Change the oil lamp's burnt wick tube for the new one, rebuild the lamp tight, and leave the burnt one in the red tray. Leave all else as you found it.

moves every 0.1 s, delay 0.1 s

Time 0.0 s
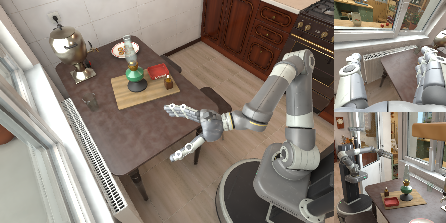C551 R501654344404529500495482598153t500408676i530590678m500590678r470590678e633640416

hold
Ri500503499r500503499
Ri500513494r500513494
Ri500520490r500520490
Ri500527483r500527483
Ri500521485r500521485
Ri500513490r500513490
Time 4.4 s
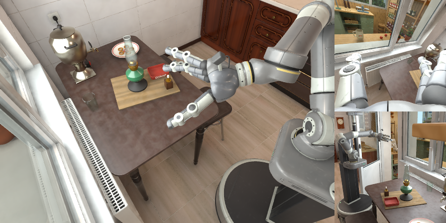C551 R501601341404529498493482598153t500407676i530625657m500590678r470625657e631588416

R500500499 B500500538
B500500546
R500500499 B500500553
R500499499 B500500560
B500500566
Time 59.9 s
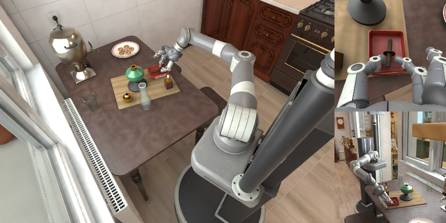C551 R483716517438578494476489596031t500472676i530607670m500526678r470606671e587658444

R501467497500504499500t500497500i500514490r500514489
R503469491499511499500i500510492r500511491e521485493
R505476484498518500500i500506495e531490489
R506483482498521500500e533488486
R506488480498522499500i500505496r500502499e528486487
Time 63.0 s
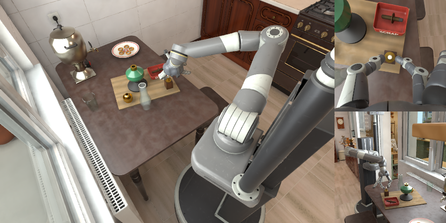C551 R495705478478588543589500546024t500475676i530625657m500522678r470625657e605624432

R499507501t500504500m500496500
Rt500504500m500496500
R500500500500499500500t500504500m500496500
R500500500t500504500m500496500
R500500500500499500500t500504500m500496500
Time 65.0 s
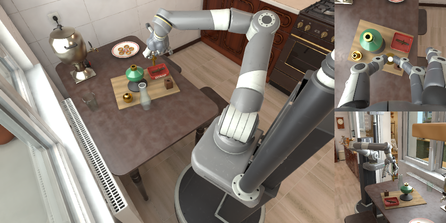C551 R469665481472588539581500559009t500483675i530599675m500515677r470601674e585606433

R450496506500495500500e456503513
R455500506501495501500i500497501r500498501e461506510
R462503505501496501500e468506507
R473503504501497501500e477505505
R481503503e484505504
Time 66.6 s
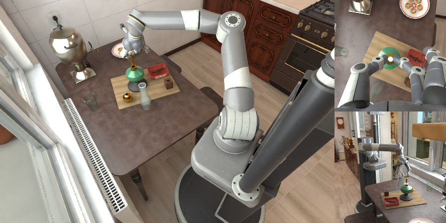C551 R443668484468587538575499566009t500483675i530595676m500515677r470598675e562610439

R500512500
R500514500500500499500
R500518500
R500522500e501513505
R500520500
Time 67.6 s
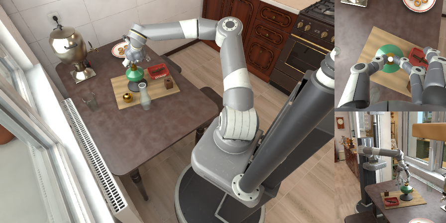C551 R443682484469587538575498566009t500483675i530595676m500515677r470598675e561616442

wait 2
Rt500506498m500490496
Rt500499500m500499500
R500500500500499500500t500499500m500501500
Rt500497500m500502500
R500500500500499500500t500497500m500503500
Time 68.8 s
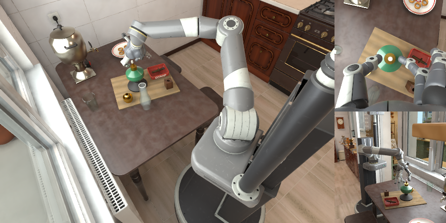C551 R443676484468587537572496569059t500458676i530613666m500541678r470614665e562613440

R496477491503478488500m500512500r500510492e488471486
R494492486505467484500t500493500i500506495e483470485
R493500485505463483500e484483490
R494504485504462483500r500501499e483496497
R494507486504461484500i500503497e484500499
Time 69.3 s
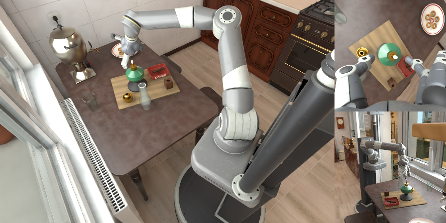C551 R440671477474593528516476596084t500445676i530622660m500552678r470624658e554602435

R493509485504460485500e483501499
R493509484503459485500e482502499
R493512484502459486500e481504500
R493514484502459487500e481506501
R493517483501457488500e481507501
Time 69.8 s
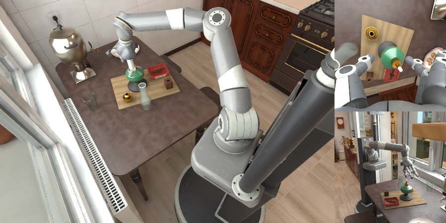C551 R436677468483597516437477574085t500445676i530622659m500553678r470624657e544604435

R493520482500456488500e479509501
R492524481499455489500e478512501
R491528481499455490500e477514501
R492529482498458491500e478515501
R493529483497462493500e480515501
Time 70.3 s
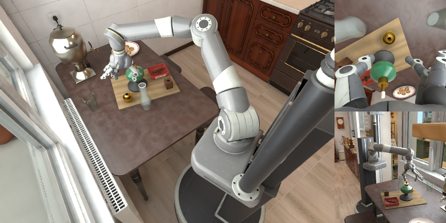C551 R432691457495600504400495499085t500445676i530622659m500553678r470624657e532611435

R494524487497470495500e485514501
R496518490498479497500
R498511494499487498500
R500505498500494499500
R500501499
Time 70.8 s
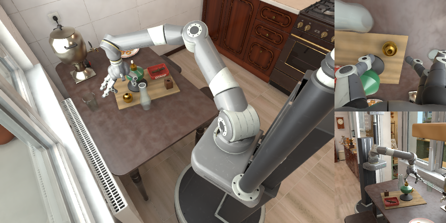C551 R431700452500600500407500463085t500445676i530622659m500553678r470624657e527616435

hold
R500500500
hold
R500500500
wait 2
R500504500t500505500i500503497m500495500
R500510500499499500500
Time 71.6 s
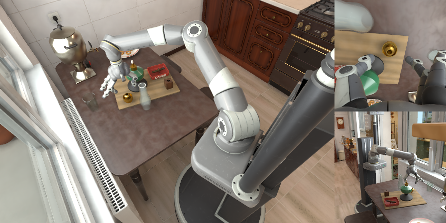C551 R431701452500600500407500463083t500446676i530622659m500552678r470624657e527616435

R500519500t500505500m500495500
R500525500500500500500t500505500i500503497m500495500
R500528500t500505500m500495500
R500526500t500505500m500495500e500515505
R500521500t500505500m500495500e501515505
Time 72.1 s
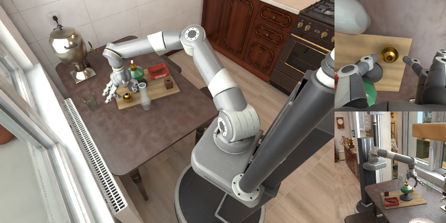C551 R430714452500600499407500463068t500453676i530621660m500544678r470624657e525623438

R501516500t500505500m500495500
R500510499t500505500m500495500
R500504500t500505500m500495500
Rt500501500m500495500
R500500500500499500500t500499500m500495500
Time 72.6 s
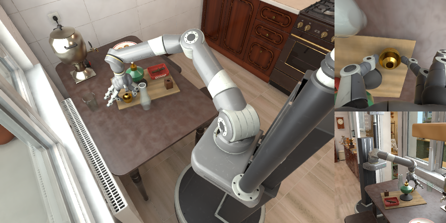C551 R431719452500600499407500463056t500458676i530621661m500538678r470624657e525626438

R500500500t500511498i500502498m500483496r500497502
R500499500t500524494i500499501m500467489r500494505
R501494500t500534489i500495504m500455480r500492506
R501486500500499500500i500493505r500492506
R500473501500498500500t500533489i500492506m500453480r500492506
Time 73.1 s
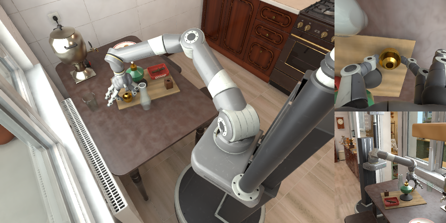C551 R431716452500600500408500461051t500461675i530615665m500535678r470616664e526624438

R501460503500496500500i500492505r500492505e504481495
R502451507500490500500i500492505r500492505e505477493
R504446511500486500500i500494504r500492505e504475491
R504444512500484500500i500493504r500492505e502474489
R505444512500483499500i500495503r500492505e499476488
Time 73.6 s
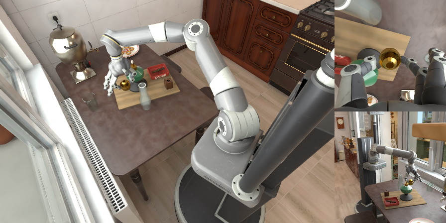C551 R432689456499600500418499443051t500461675i530604672m500535678r470604672e528611434

R506445516500480499500r500491504
R506449521500477499500i500498501r500494503
R509460527500474499500
R510471531500471500500
R512484535500471500500i500498500r500498501
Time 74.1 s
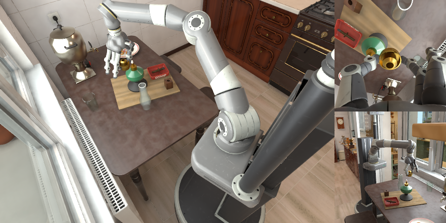C551 R436665469500600499453499412051t500461675i530600674m500535678r470596676e526602428

R513496536500471499500e492511503
R510505531501475499500i500497501m500453479r500499500e493514505
R508508524501482499500i500496502
R506506516501488500500
R503503508501494500500
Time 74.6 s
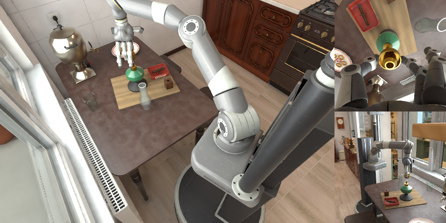C551 R442666484500600499492499400051t500461675i530595676m500535678r470594676e523608430

R501502504501498500500
hold
hold
hold
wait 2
R501504500500499500500
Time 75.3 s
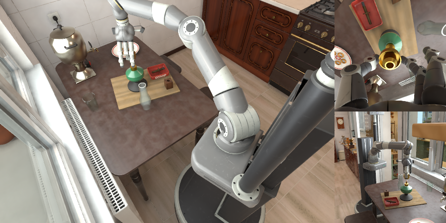C551 R442666485500600500494500400051t500461675i530594677m500535678r470594676e523608430

R501510500
R501514500
R500516499
R500518499
R500518500
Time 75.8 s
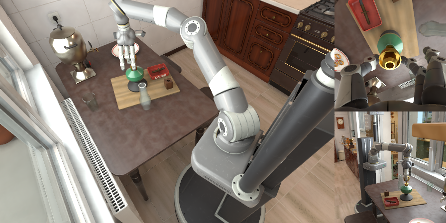C551 R442674485500600500495500400051t500461675i530594677m500535678r470594676e525610432

R500516500
R500512500
R500508500
R501506500e503506505
R501505500e503505504
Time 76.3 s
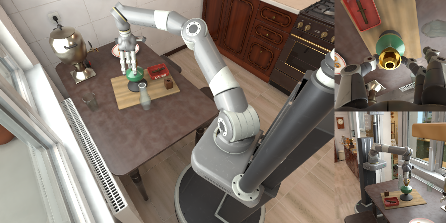C551 R442681485500600500495500400051t500461675i530594677m500535678r470594676e527613434

R500504500500503500500
R500501500500520500500
R500501500500539500500
R500501500500546500500e500501500
R500501500500547500500
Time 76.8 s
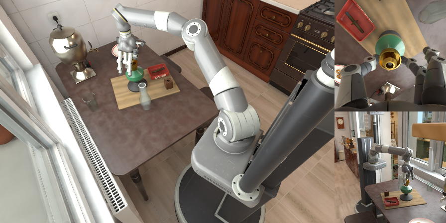C551 R442682485500600500448500414051t500461675i530594677m500535678r470594676e527613434

R500501500500547500500
R500501500501547500500e501501502
R500501500500547500500
R500501500500548500500
R500501500500548500500
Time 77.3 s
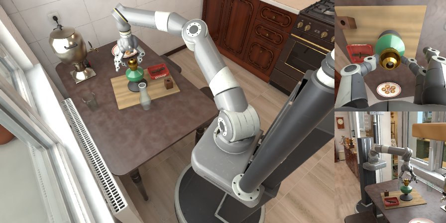C551 R442682485500600500400500490051t500461675i530594677m500535678r470594676e526613434

R500501500500547500500e501501501
R500501500500547500500
R500501500500547500500
R500501500500547500500e501502501
R500501500500547500500
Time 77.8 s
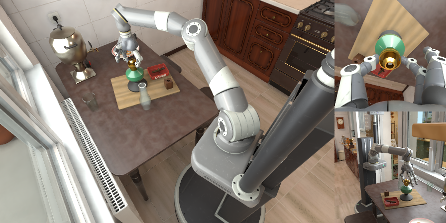C551 R442682485500600500432500573051t500461675i530594677m500535678r470594676e527613434

R500501500500547500500
R500501500500547500500e501501500
R500501500500547500500
R500501500500547500500
R500501500501547500500e502501501
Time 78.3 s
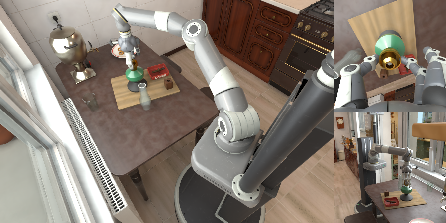C551 R442682486500600500517500598051t500461675i530594677m500535678r470594676e526613434

R500501500500547501500
R500501500500547501500
R500501500500547500500
R500501500500547500500e499501500
R500501500500547500500
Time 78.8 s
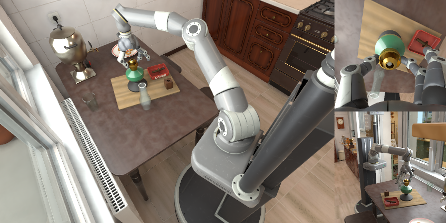C551 R442682486500600500589500546051t500461675i530594677m500535678r470594676e527613434

R500501500500547500500
R500501500500547500500e501502501
R500501500500535500500
R500501500500515500500
hold
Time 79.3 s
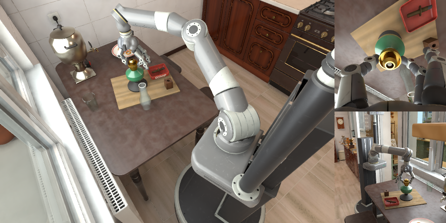C551 R442682485501600500598499479051t500461675i530594677m500535678r470594676e526613434

hold
Rt500523494m500465488
R500501500500500500500t500507499m500489498
Rt500499500m500501500
R500501500500500500500t500498500m500502500
R500501500500501500500t500497500m500502500
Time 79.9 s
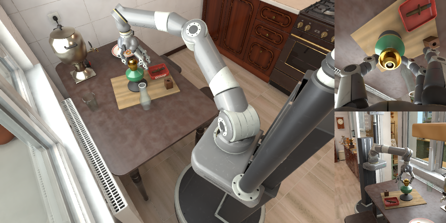C551 R442682485501600500598499478056t500459675i530594677m500538678r470594676e526613434

R500501500500497500500t500496500i500502499m500504500r500502499
R500500500500479500500t500494500i500516492m500506500r500515492
R500499500500461500500t500496500i500517491m500505500r500520489
R500499500500454500500t500499500i500516490r500520488e502500500
R500500500500453500500i500513491m500501500r500515489
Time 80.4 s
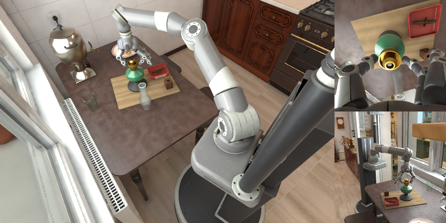C551 R442682485501600500596499527066t500454675i530611668m500543678r470613666e527613434

R500500500500453500500i500512490r500510492
R499499499500452500500i500509492r500506495e502501501
R500500500500453500500i500506495r500504497
R500500501500453500500
R500499500500453500500e501501501
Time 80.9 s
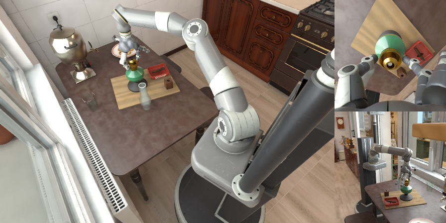C551 R442682486500600501536499593066t500454675i530625657m500544678r470625657e527613434

R500499499499453500500
R501501501500453500500
R500500501500453500500e500501500
R500499499500453499500
R500500500500453499500
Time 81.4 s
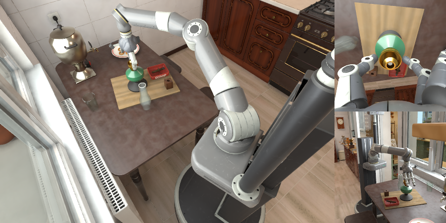C551 R442682485500600500447500585066t500454675i530625657m500544678r470625657e527613434

R500500500500453500500e501501501
R500499500500453500500
R500500500500453500500
R500500500500453500500e500502500
R500500500500453500500
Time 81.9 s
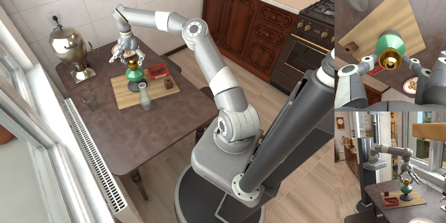C551 R442682485499600500400499509066t500454675i530625657m500544678r470625657e527614435

R500500500500453499500
R500499500500452499500e499501499
R499499499500453500500
R500500500500453500500
R500500500500453500500e500500500
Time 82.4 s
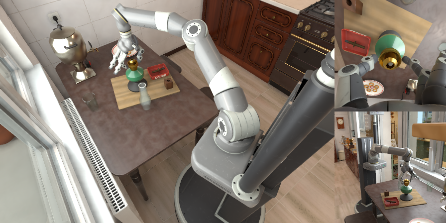C551 R442682485500600499433499426066t500454675i530625657m500544678r470625657e527613434

R499500499500453500500
R500500500500453500500
R500499500501466500500e500501501
R500499500501485500500
hold
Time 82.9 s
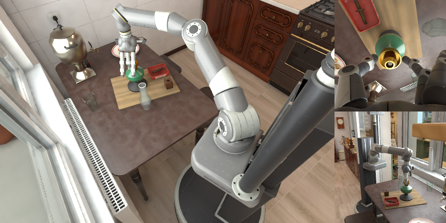C551 R442682485500600500496500400066t500454675i530625657m500544678r470625657e527614435

R500500500
Rm500499500
Rt500509500m500491500
R500500500500501500500t500503500m500494499
Rt500514498i500497503m500479496r500497503
R500500500500501500500t500501500i500500499m500499500r500500499
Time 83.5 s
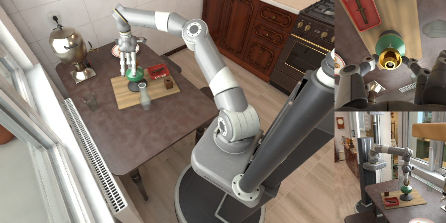C551 R442682485500600500495500400056t500458675i530625657m500538678r470625657e527614435

R500500500500514500500t500512498i500498501m500482496r500498501
R500500500500533500500t500524494i500495504m500465488r500495504
R500500500500544500500t500532490i500492506m500454481r500492506
R500500500500547500500t500531490i500492506r500492506e500502501
R500500500500548500500t500532489i500492506m500453480r500492506
